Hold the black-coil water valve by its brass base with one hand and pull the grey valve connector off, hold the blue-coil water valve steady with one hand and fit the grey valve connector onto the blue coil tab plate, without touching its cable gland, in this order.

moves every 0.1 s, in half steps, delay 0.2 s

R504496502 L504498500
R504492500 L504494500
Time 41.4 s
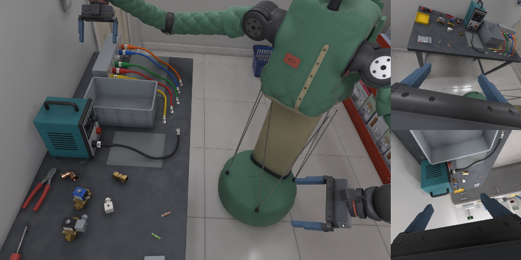C548 R419640490503567426600498502110e480678610 L578661343425558530527486595110e722697351

R504480500e496476498 L504482500e492486499
R504464502e498460498 L502466502e492470499
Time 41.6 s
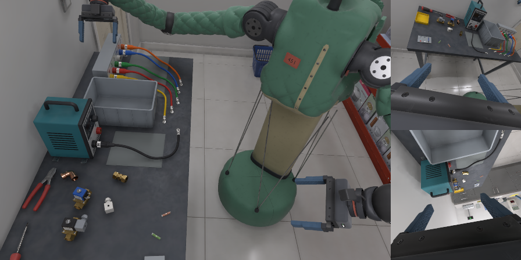C548 R419640490503567426600498502110e480678611 L578661343425558530527485595110e722697351

R504450502e496446500 L504450502e492456497
R504444502e492442499 L504444502e489456493
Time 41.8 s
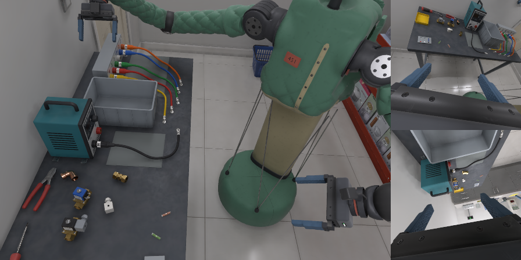C548 R419638490503567426600498502110e480677611 L578658343425558530527485595110e722696351

R504446500e492444499 L504448500e489458495
R504452500e496450498 L502456500e490462497
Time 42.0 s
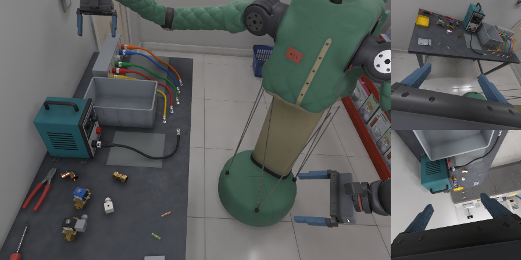C548 R419632490503567426600498502110e480672611 L578652343425558530527485595110e722691350

R504454500e496450500 L502456500e492462499
R504456502e496450500 L504456500e492462499
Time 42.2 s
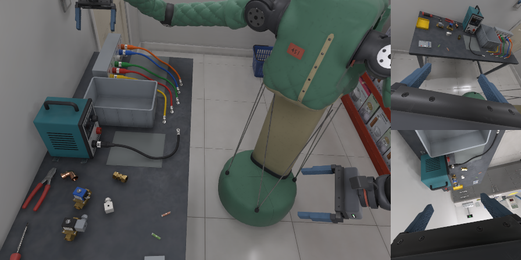C548 R419627490503567426600498502110e479667611 L578647343425558530527486595110e722685350

R504458502e496452500 L504458502e492462499
R504458502e496454498 L504460502e494464499
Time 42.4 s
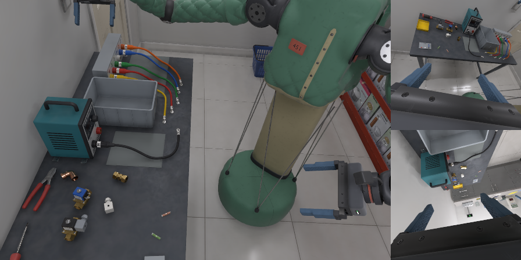C548 R419622490503567426600498502110e479662611 L578642343425558530527485595110e722681350

R504466500e498458498 L504468500e494466503
R504482500e500474498 L504484500e494482503
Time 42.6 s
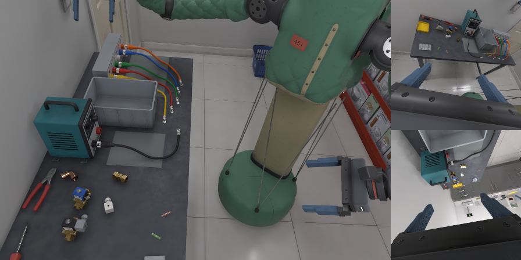C548 R419618490503567426600498502110e479658611 L578638343425558530527485595110e722677350

hold
hold
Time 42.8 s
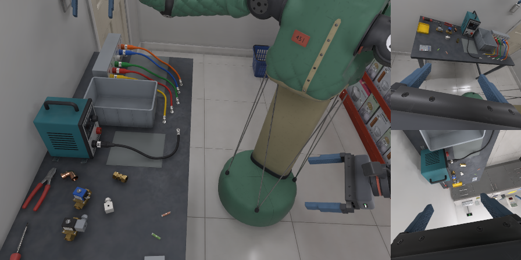C548 R419615490503567426600498502110e480654611 L578635343425558530527486595110e722673350

hold
hold
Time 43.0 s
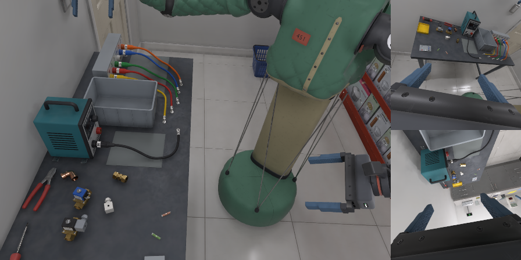C548 R419616490503567426600498502110e480654610 L578636343425558530527485595110e723672351

R505510475502498504460 L486506499502498502460
R506526445505496508460 L466516500506496501460
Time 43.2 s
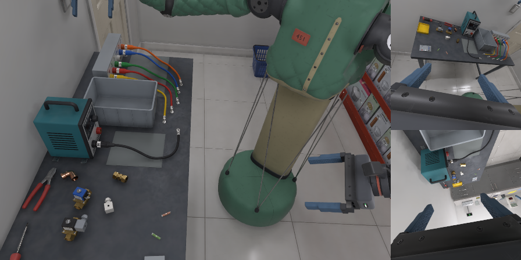C548 R419615490503567426600498502110e480654610 L578636343425558530527485595110e722672351

R504538423510490515460 L447524498512494501460
R503542415512486519500 L441524494516490502460
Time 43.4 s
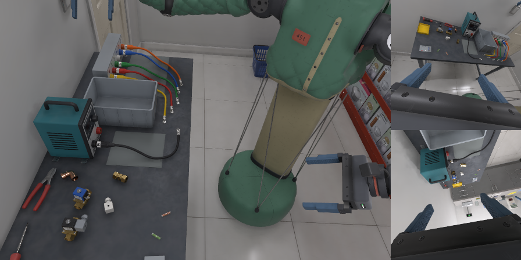C548 R419618486503568427600500503110e479653610 L575637343424558530526484595099e721672351

R504538423512486519479 L445524496516490502468
R504530439510490515500 L456518499512492501500
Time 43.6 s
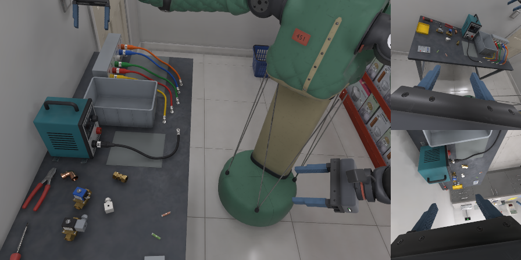C548 R419622477502571430600505508078e477647610 L569640342423556531524479595060e716675350

R507526449508490515500 L462514500512492501500
R506522461505492512500e474422485 L470510501510494503500
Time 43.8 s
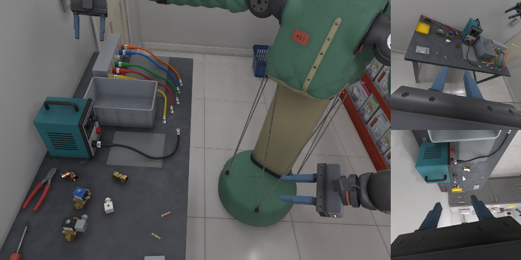C548 R419627469500575434599511513068e473637610 L562643342422554532521474594038e711678351

R505516473505494510500e480466478 L478510500506496501500
R504512477505494508500e480512466 L482508498506496501500
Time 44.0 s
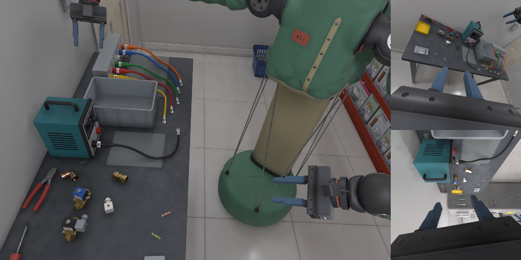C548 R419630463499577436597516517068e470628609 L558644342421552532518469593038e707680351

R504512477505494506500e479548452 L482506498506496501500
R503512476505496506500e480572444 L482506498506496501500
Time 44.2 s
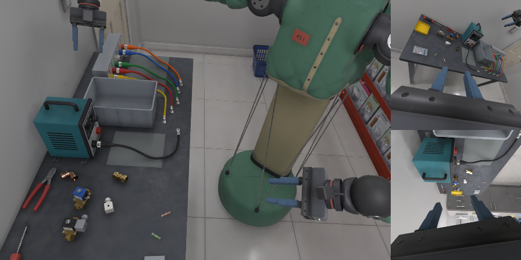C548 R419632461498578437597517519068e468623608 L556645342421551533518468593038e705682351

R503510476505496508500e482574440 L482506500506496501500
R505514469505494508500e483574435 L480508500506496501500
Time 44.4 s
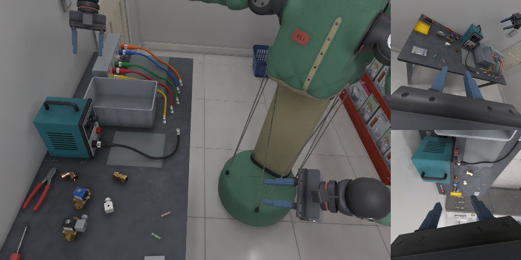C548 R419634458498579439596519522068e467625605 L553647341420550533516465592038e703683352

R507524451507490511500e477572416 L466514498510494501500
R505534433512486515500 L451520497516492500500
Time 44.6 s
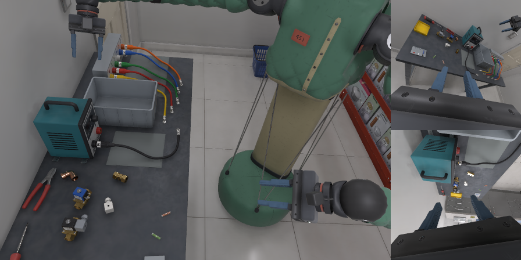C548 R419635454497580440595521524068e465632600 L550648341419549533515463592038e701684352

R503542419516484516500 L439526496520492502500
R503544413516482516500 L435528495520492502500
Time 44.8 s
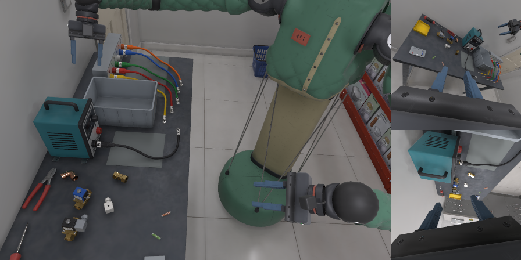C548 R419638450497581442593524527068e463638593 L548649341419548533513460591038e698686352

R505544413516480518500 L433530497520490502500
R507544415516480518500e480530389 L436528499520490502500
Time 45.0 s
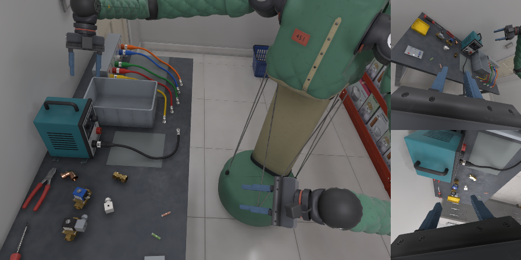C548 R419644439495585448589528537068e460645581 L538653340417544534510452587038e692689354

R507544413516480516500e482522387 L436526499520492502500
R507544413518480516500 L435526497520492502500
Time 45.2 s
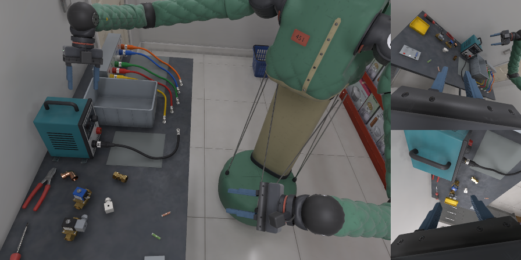C548 R419650429493588453583531546068e458649570 L531657340416541535508445583038e685691355

R505546413518480514500 L433528497520490502500
R505546411518478514500 L433528495522492502500e426522524
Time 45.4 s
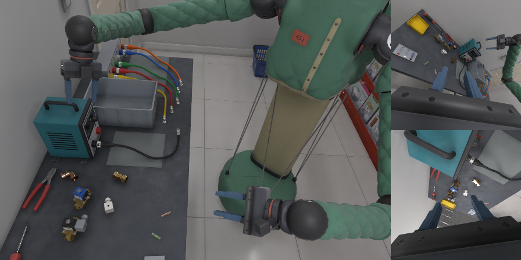C548 R420655419492590458578533554068e456651559 L523660339415538536506439579038e679694357

R505548411518478514500 L431528495522492502500e422520526
R503546413517478512500 L433526497520492500500e426516524
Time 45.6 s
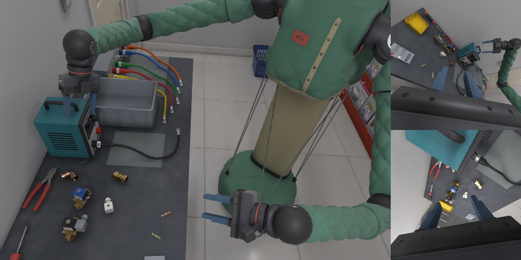C548 R420660409490593463571532562068e455652548 L515664339413535536503432573038e673696359

R505544413517478512500 L436526499520492500500e428512522
R505544413517478512500 L435526497522494502500
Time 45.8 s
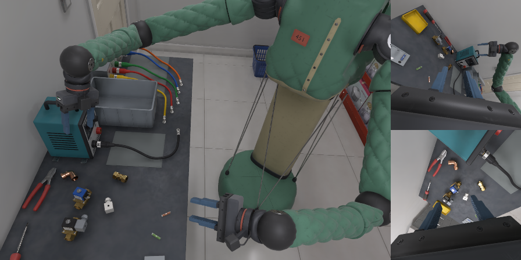C548 R420665402489594468566532568068e454654537 L509666338413532537502427569038e665699362

R505544411519478510500 L433528497522494502500
R503544413519478510500 L435528497522494500500
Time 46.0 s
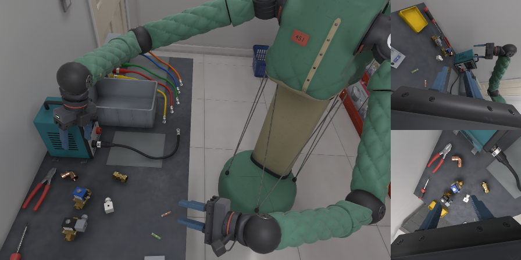C548 R420671389487596474556528578068e455654525 L500670338412528537500421561038e659700364

R505546411519478510500 L433528497522494500500
R505546413519478508500 L433528497522494502500
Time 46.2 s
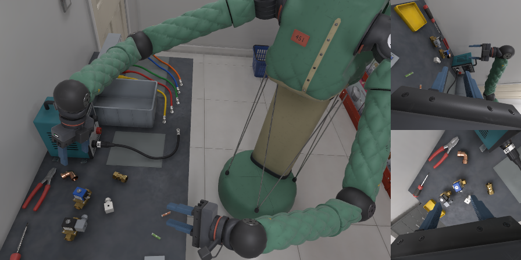C548 R420677380486597481548524584068e456653514 L492674338411525538499416554038e652701367

R505544413519478506500 L437524497522494502500
R505546411519476506500 L441522498522494500500
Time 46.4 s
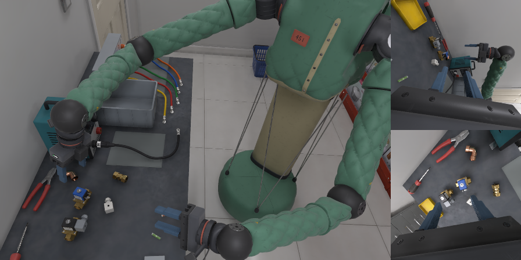C548 R420681372484598485542520588068e458652502 L486677337410523538498412548038e645702369

R503546419519478506500 L451518497520496500500
R502548427519478506500e564484368 L458516498518496500500
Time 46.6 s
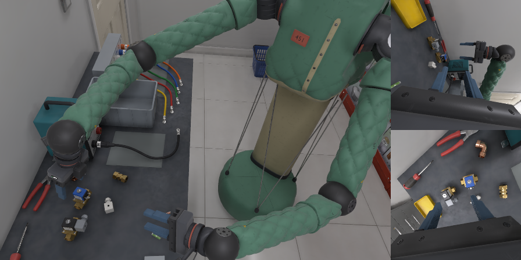C548 R420688360483598493532512594068e461650489 L477681336409518538498408538038e638702372

R500552446515482504500 L464514498514498501500
R497556472508488503500 L472510497508498501500
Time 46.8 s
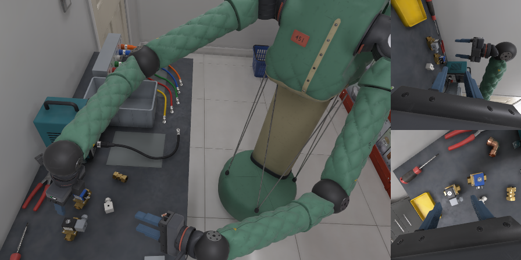C548 R420693351481598499523506597068e465647477 L471683336409515539497405531038e633701374

R495540494 L482504500
R500514502 L494498503502500500500
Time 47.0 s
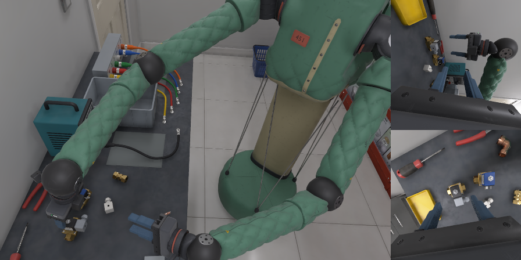C548 R420697346480598502518501598068e471646467 L468685336409513539497404527038e628701376

R502498504500500500500
hold
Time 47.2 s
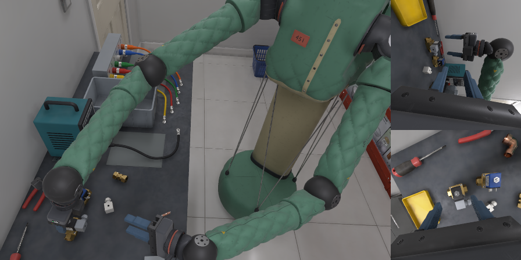C548 R419703345480598503516500599068e472647465 L465686336409513538498403526038e626700376

R504498500
R504498500
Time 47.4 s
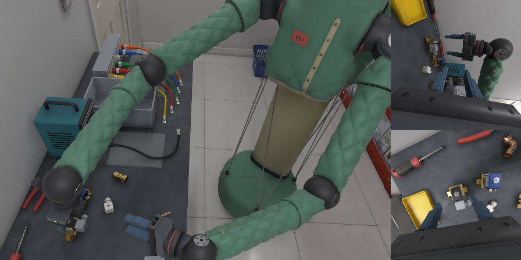C548 R419703345480598503516500599068e472647465 L465686336409512539497403525038e625700376

L504496500
R506494501 L506494499
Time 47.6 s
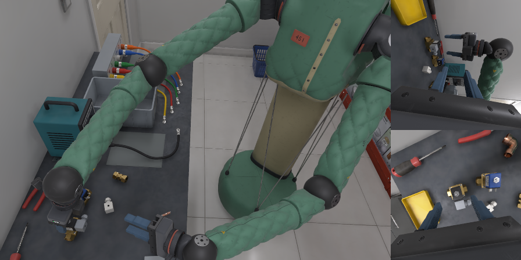C548 R419703345480598503516500599068e473647464 L466686336409512539497403525038e625700376

hold
hold
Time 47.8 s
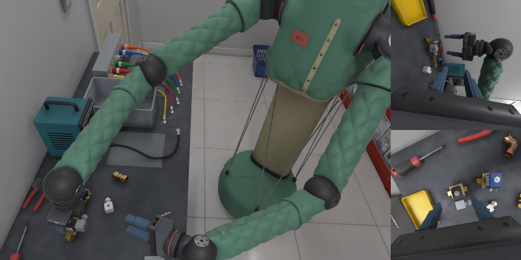C548 R419703345480598503516500599068e473647464 L466686336409512539497403525038e625700376

hold
R498518504500496500500 L502496502
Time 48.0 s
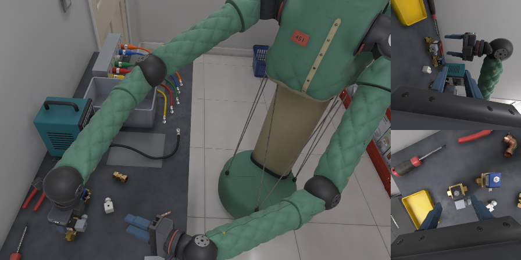C548 R419703345480598503516500599068e473647464 L466685336409513539497403525038e626700376

R493540507500494502500
R489554509500494502500 L500498504498498500500
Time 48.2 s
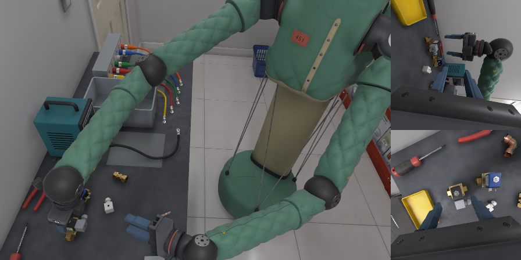C548 R419703345480598503515500599068e473647464 L466685336409513539497403525038e626700376

R489554507498492500500 L500498504
R490546505 L502498504
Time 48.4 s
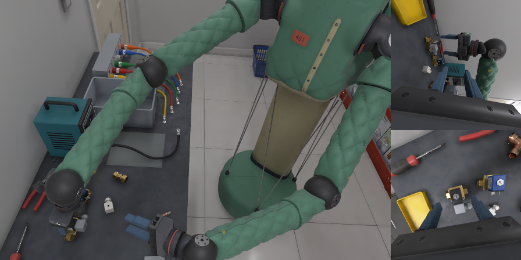C548 R418709346479598503513500599068e473648465 L466685336409513539497403525038e626700376

R492538505 L502498504
R498530502
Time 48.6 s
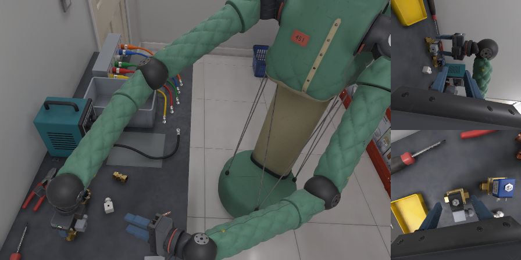C548 R416716346480598502510500599068e474650465 L465686336408513538497403526038e626700376

R500522502 L502498502
R502508502 L502496502
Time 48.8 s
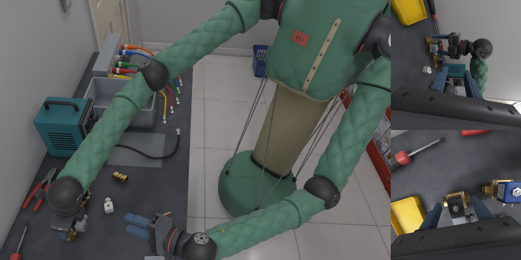C548 R415720347480598502510500599068e475652464 L465686337408513538497403526038e626700377

hold
R504496502
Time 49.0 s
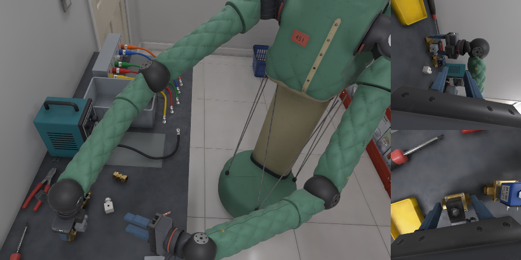C548 R415722347479598502510500599068e476652463 L465686337408513538497403526038e626700377

hold
hold
hold
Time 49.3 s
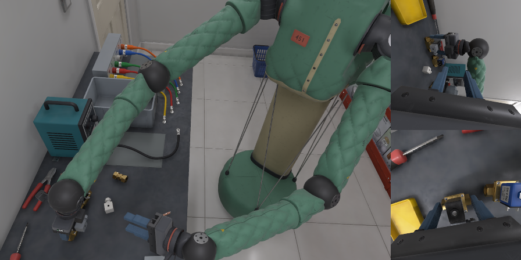C548 R414722347479598502510501599068e476653463 L465686337408513538497403526038e626700377

R504496502500500500460
R504496502500500500460
R504496502500500500460
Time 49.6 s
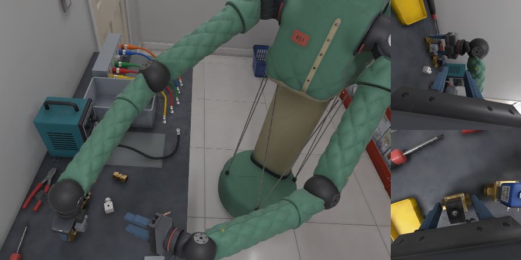C548 R415722347479598502510500600068e476653463 L465686337408513538497403526038e626700377

R504496502500500500460
R504496502500500502490
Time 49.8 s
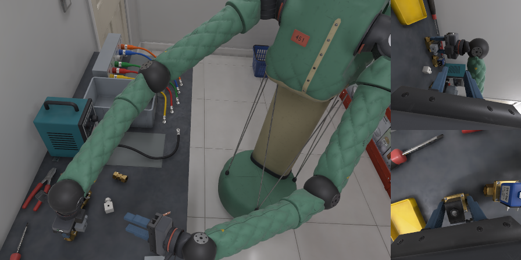C548 R415722347479598502510500600044e476652463 L465686337408513538497403526038e626700377

R504496502500500500490
R502484502500500500490
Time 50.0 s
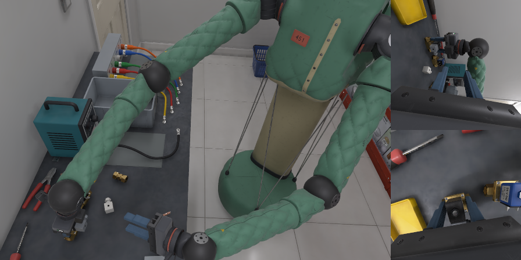C548 R415722347479598502510500600045e476652463 L465686337408513538497403526038e626700377

R502466500
R504438500 L496496502
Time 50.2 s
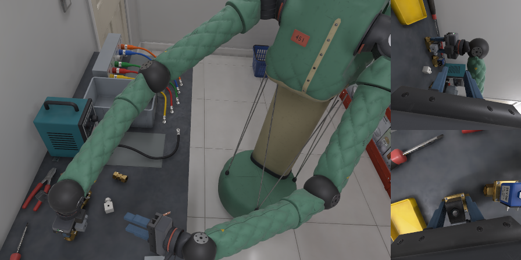C548 R415722347480598502510500600045e476652463 L465686337408513538497403526038e626700377

R506412501498500500500e502474478 L482496504
R508402499494502499500 L467496508500500502500
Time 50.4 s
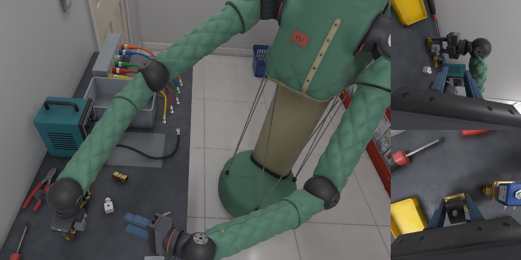C548 R414719346479598502510500600045e475652463 L465686337408513538497403526038e626700377

R515404494486504498500 L455500509e431472513
R531416487478504498500 L449500509e425466514
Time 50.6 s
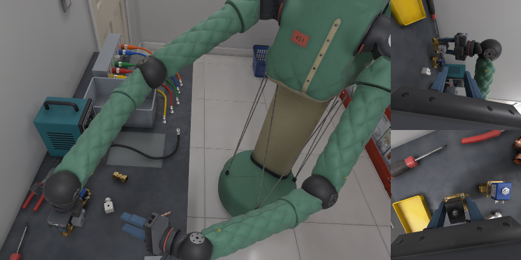C548 R415709347479598501510501599045e473649466 L462686337408513538498403526038e624700377

R548442481476504499500 L452498507
R562462475477504496500 L460498506502500500500
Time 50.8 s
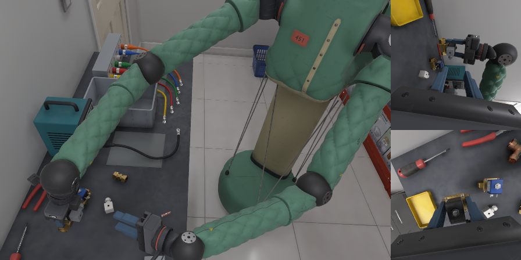C548 R416702346480598497511505599045e470648469 L457687338408512538498403526038e618698378

R562478475479504496500 L472498503
R548488483486502498500 L482496502
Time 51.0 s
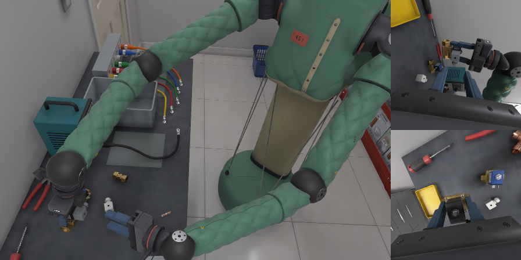C548 R421696344480597488513514598045e468649473 L452687339408512538498403526038e613695380

R523492493
R506490499498502500500 L502494502
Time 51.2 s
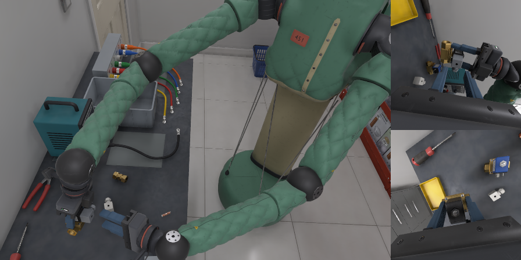C548 R428694341482596480515523596045e468651475 L447687339409512539498403525038e610693380

hold
hold
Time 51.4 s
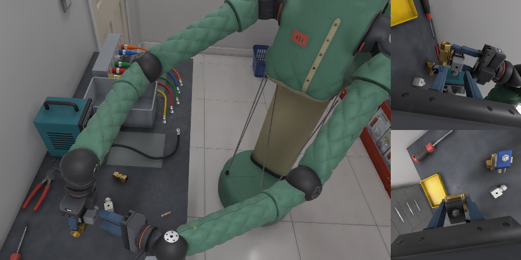C548 R430694340482596479515524596045e468652476 L447687339409512539498403525038e609693380

R502494504 L504496500
R504494502 L504496500
